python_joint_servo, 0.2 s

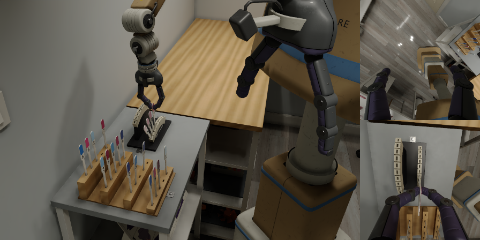R joints 77 73 -120 98 -55 -10 -20, 224 -506 148, -11 -5 -99, -70 71 4, 0, tips 0 -6 145, 0 7 146. L joints 135 18 -108 96 -84 41 -107, 369 178 536, 0 0 -100, 0 -100 0, 126, tips 0 75 146, 0 -74 147. Torso joints 722. Base. Camera 672 441 770, -43 -72 -54, -87 50 2
right.servo_j([1.336, 1.270, -2.102, 1.718, -0.953, -0.174, -0.357])
right.gripper.move(0.000)
right.move_thumb(0.000, -0.006, 0.145)
right.move_index(0.000, 0.007, 0.146)
left.servo_j([2.348, 0.316, -1.883, 1.676, -1.461, 0.722, -1.860])
left.gripper.move(0.126)
left.move_thumb(0.000, 0.075, 0.146)
left.move_index(0.000, -0.074, 0.147)
torso.move(0.722)
base.move(0.000, 0.000, 0.000)

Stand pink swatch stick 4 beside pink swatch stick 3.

right.servo_j([1.320, 1.264, -2.105, 1.708, -0.933, -0.176, -0.360])
right.move_thumb(0.000, -0.002, 0.143)
right.move_index(0.000, 0.001, 0.143)
